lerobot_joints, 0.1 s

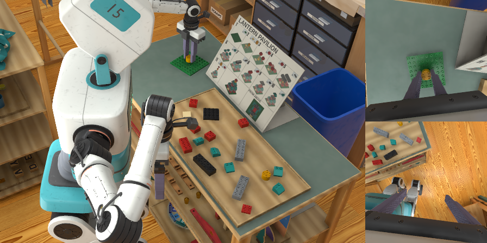R joints 130 68 -81 132 -46 111 -106, 240 -260 1063, 0 0 -100, 0 -100 0, 128. L joints 99 86 -114 70 96 -76 28, 366 652 781, 0 0 -100, 71 -71 0, 30. Torso joints 287. Base. Camera 251 -1136 2146, 4 71 -70, 100 -2 3
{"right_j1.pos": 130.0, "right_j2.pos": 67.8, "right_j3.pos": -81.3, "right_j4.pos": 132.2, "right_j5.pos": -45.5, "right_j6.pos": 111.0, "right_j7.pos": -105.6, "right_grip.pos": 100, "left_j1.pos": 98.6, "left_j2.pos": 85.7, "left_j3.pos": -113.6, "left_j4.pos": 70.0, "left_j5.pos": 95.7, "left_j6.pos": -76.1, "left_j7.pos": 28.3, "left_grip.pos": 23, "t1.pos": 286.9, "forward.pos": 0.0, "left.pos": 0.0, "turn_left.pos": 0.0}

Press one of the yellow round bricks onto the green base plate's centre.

{"right_j1.pos": 130.0, "right_j2.pos": 67.8, "right_j3.pos": -81.3, "right_j4.pos": 132.2, "right_j5.pos": -45.5, "right_j6.pos": 111.0, "right_j7.pos": -105.6, "right_grip.pos": 100, "left_j1.pos": 97.5, "left_j2.pos": 85.1, "left_j3.pos": -114.0, "left_j4.pos": 69.6, "left_j5.pos": 96.4, "left_j6.pos": -74.8, "left_j7.pos": 28.1, "left_grip.pos": 0, "t1.pos": 286.9, "forward.pos": 0.0, "left.pos": 0.0, "turn_left.pos": 0.0}
